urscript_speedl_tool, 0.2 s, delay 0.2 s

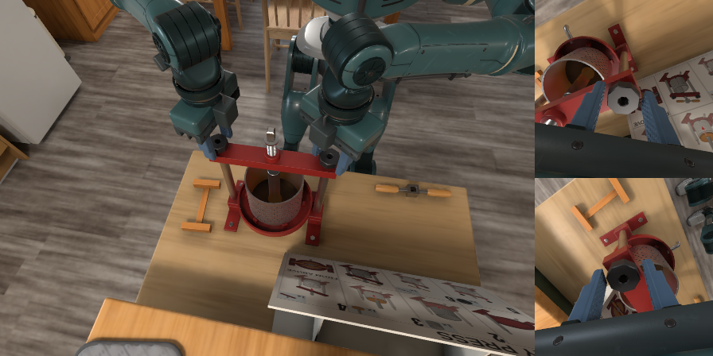R -105 428 325, -1 100 2, 47 -1 88, 43. L 88 429 287, 0 100 1, 67 1 -75, 43. Base. Camera 1472, -4 86 50, 100 4 0

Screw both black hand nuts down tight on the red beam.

speedl(in_tool([0.000, 0.000, 0.000, 0.01, 0.00, -2.07]), a=5) # right
rq_move(154) # right
speedl(in_tool([0.000, 0.000, 0.000, -0.01, 0.00, -2.07]), a=5) # left
rq_move(154) # left
set_base([0.000, 0.000, 0.00])
